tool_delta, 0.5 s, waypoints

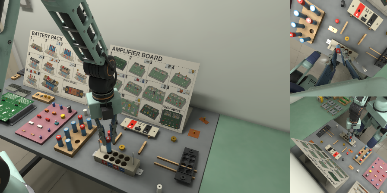R -118 562 519, 0 100 0, 94 0 35, 17. Base. Camera 675, 1 59 80, 100 -2 0

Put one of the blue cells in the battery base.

R498500506499499500492
